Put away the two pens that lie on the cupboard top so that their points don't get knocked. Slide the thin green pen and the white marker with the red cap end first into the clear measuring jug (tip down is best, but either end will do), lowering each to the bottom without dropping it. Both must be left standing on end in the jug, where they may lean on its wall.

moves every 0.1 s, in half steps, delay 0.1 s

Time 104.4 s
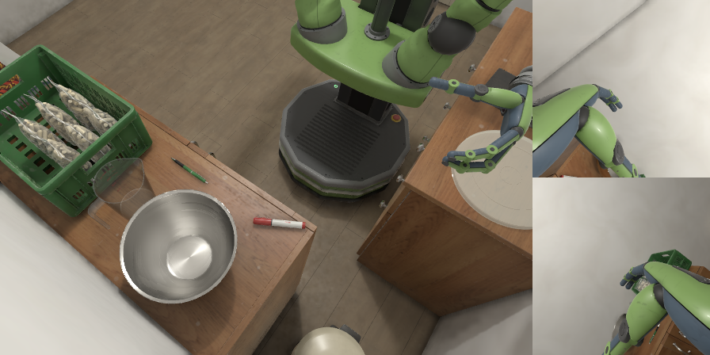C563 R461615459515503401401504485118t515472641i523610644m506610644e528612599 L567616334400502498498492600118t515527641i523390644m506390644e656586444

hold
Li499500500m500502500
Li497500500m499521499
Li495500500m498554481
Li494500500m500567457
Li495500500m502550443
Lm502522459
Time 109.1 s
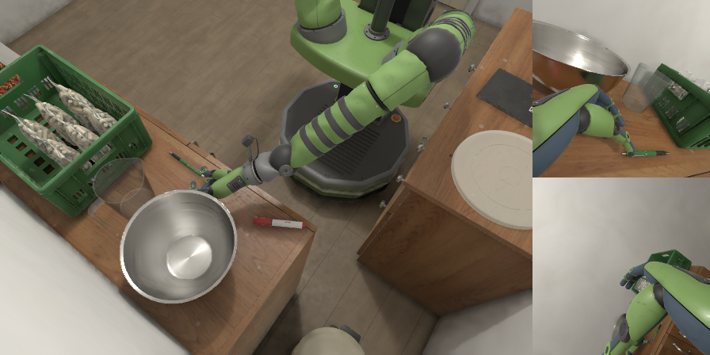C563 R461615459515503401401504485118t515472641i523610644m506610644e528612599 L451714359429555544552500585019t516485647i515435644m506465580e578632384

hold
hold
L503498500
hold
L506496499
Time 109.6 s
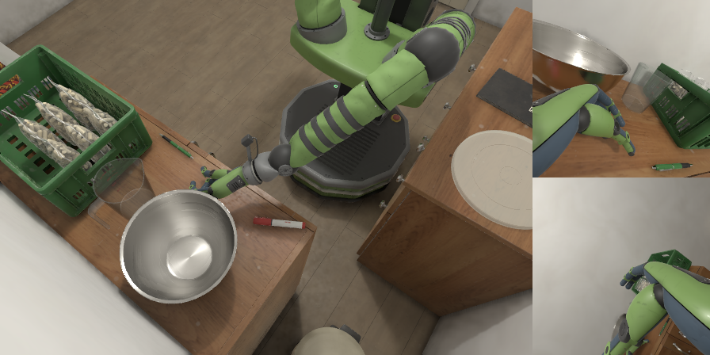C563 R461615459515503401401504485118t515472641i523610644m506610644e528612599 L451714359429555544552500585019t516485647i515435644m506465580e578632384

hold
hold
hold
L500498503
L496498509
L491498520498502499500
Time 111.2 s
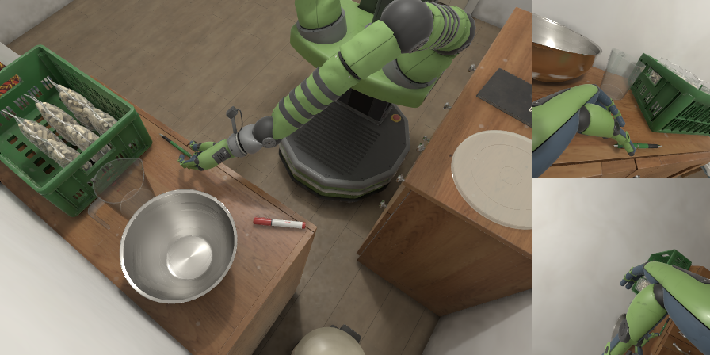C563 R461615459515503401401504485118t515472641i523610644m506610644e528612599 L441713380430555545554500584019t516485647i515435644m506465580e565626400

L500498503
hold
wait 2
L502500501t499496500i500503500
L502504501
L500510503t499500500i500501500
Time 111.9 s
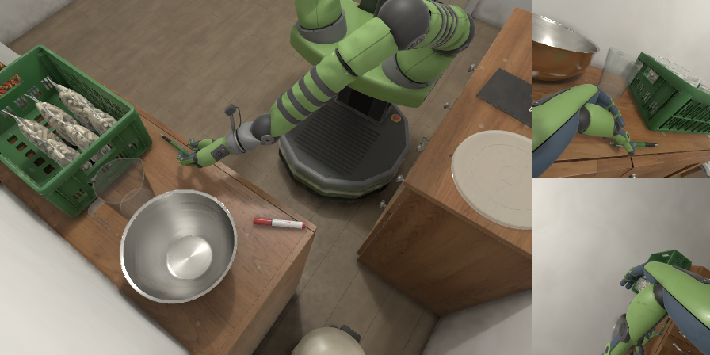C563 R461615459515503401401504485118t515472641i523610644m506610644e528612599 L440714381430555545554500584017t516483647i515437644m506465580e565626400

L500512503t499497500i500504499m501501498
L500512503i499500500m501501501
L502510501t499497500i500503499m500501500
L503512502500498500500t498497500i500502499m500501497
L503512502t498500500i501500500m500501501
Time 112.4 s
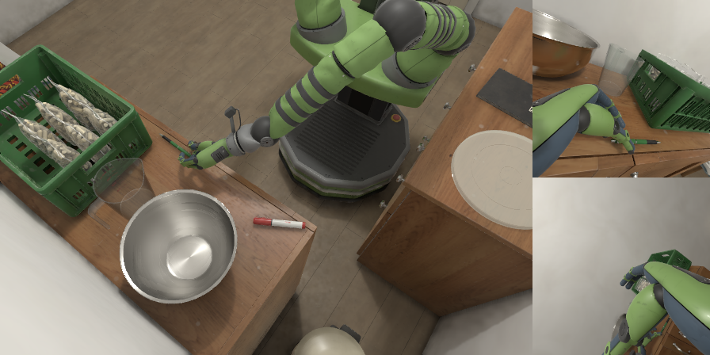C563 R461615459515503401401504485118t515472641i523610644m506610644e528612599 L440717381430555545554500584014t516482647i515440643m506465580e563628401

L502512504t499497500i500502500m500501499
L502510501m501501497
L503510500m501500496
L503510500t499499500i500497501m500501501
L503510500
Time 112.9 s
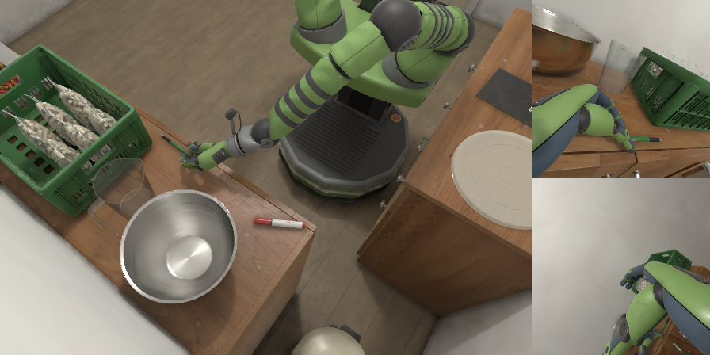C563 R461615459515503401401504485118t515472641i523610644m506610644e528612599 L440719382430555545553500585012t517480647i515441643m506465579e562629401

L502508501
L503508500
L503508500m501501501
L503510500
L502510501
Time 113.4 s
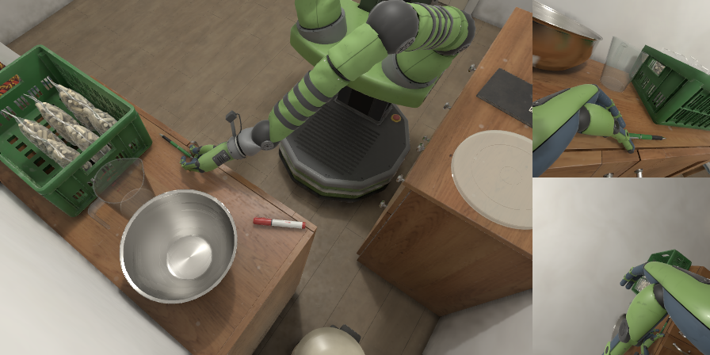C563 R461615459515503401401504485118t515472641i523610644m506610644e528612599 L440722382430555544553500585014t517481647i516438644m507465580e561630401

L502510501t498500499m500501502
L502498501
Li499499500
hold
Lt499500499
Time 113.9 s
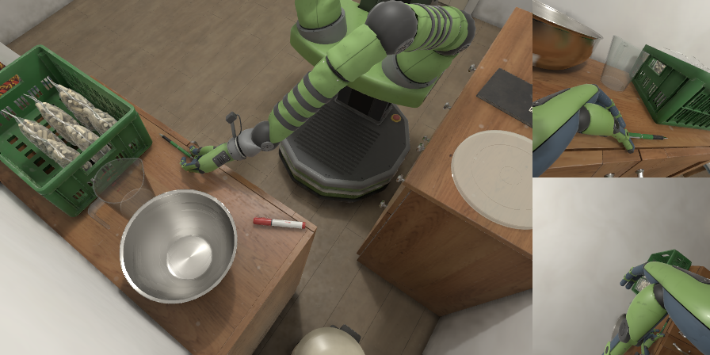C563 R461615459515503401401504485118t515472641i523610644m506610644e528612599 L440722382430555544553500585013t517480647i515439644m506465581e560630402

Li499499500m500501501
hold
Li499498500
L502498501
L500498503t499500499
Lt498495499i500504501
L500498503m500501501
L500498503t499495498i501505500
Lt499495498i500506499
